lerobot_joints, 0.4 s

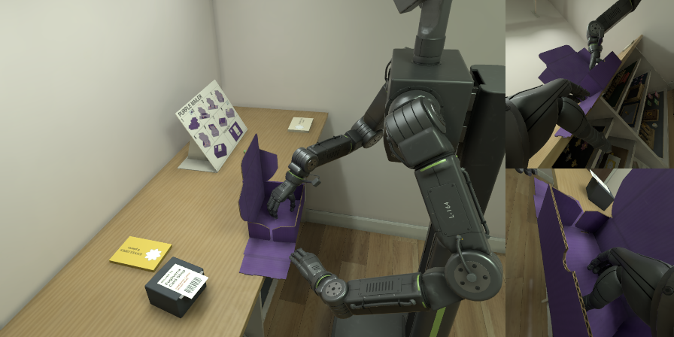R joints 18 22 -54 100 22 -56 8, 418 6 815, 0 0 -100, 68 73 0, 55, tips 12 6 104, 17 73 105, 3 74 105, -11 76 102, -23 78 91. L joints -38 34 4 100 126 -44 -113, 289 241 812, 38 -44 -81, -53 62 -58, 81, tips 12 10 103, 17 -88 105, 3 -88 106, -11 -89 103, -22 -85 88. Torso joints 816. Base. Camera 145 979 1629, 31 -79 -53, -94 -32 -7
{"right_j1.pos": 17.9, "right_j2.pos": 21.5, "right_j3.pos": -53.8, "right_j4.pos": 99.8, "right_j5.pos": 22.3, "right_j6.pos": -56.1, "right_j7.pos": 7.9, "right_grip.pos": 68, "right_thumb_x.pos": 12.0, "right_thumb_y.pos": 6.2, "right_thumb_z.pos": 104.4, "right_index_x.pos": 17.0, "right_index_y.pos": 72.8, "right_index_z.pos": 105.3, "right_middle_x.pos": 2.9, "right_middle_y.pos": 74.5, "right_middle_z.pos": 104.7, "right_ring_x.pos": -10.7, "right_ring_y.pos": 75.8, "right_ring_z.pos": 102.0, "right_little_x.pos": -23.3, "right_little_y.pos": 77.5, "right_little_z.pos": 90.9, "left_j1.pos": -38.3, "left_j2.pos": 33.6, "left_j3.pos": 3.7, "left_j4.pos": 99.8, "left_j5.pos": 126.5, "left_j6.pos": -43.9, "left_j7.pos": -113.0, "left_grip.pos": 100, "left_thumb_x.pos": 12.4, "left_thumb_y.pos": 10.2, "left_thumb_z.pos": 103.3, "left_index_x.pos": 17.4, "left_index_y.pos": -87.7, "left_index_z.pos": 104.7, "left_middle_x.pos": 3.1, "left_middle_y.pos": -88.4, "left_middle_z.pos": 105.5, "left_ring_x.pos": -10.5, "left_ring_y.pos": -89.1, "left_ring_z.pos": 102.5, "left_little_x.pos": -22.5, "left_little_y.pos": -84.5, "left_little_z.pos": 87.5, "t1.pos": 815.6, "forward.pos": 0.0, "left.pos": 0.0, "turn_left.pos": 0.0}

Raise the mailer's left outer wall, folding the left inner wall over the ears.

{"right_j1.pos": 17.6, "right_j2.pos": 21.5, "right_j3.pos": -53.9, "right_j4.pos": 98.9, "right_j5.pos": 22.2, "right_j6.pos": -55.1, "right_j7.pos": 7.7, "right_grip.pos": 71, "right_thumb_x.pos": 13.0, "right_thumb_y.pos": 5.5, "right_thumb_z.pos": 104.5, "right_index_x.pos": 17.5, "right_index_y.pos": 74.3, "right_index_z.pos": 105.3, "right_middle_x.pos": 2.9, "right_middle_y.pos": 74.7, "right_middle_z.pos": 104.7, "right_ring_x.pos": -10.6, "right_ring_y.pos": 75.7, "right_ring_z.pos": 102.0, "right_little_x.pos": -23.3, "right_little_y.pos": 77.5, "right_little_z.pos": 90.9, "left_j1.pos": -28.1, "left_j2.pos": 16.8, "left_j3.pos": 8.4, "left_j4.pos": 70.7, "left_j5.pos": 139.3, "left_j6.pos": -65.8, "left_j7.pos": -138.1, "left_grip.pos": 100, "left_thumb_x.pos": 12.5, "left_thumb_y.pos": 10.4, "left_thumb_z.pos": 103.2, "left_index_x.pos": 17.4, "left_index_y.pos": -88.6, "left_index_z.pos": 104.7, "left_middle_x.pos": 3.1, "left_middle_y.pos": -88.6, "left_middle_z.pos": 105.5, "left_ring_x.pos": -10.5, "left_ring_y.pos": -89.4, "left_ring_z.pos": 102.5, "left_little_x.pos": -23.3, "left_little_y.pos": -87.7, "left_little_z.pos": 85.8, "t1.pos": 814.4, "forward.pos": 0.0, "left.pos": -0.1, "turn_left.pos": 0.0}
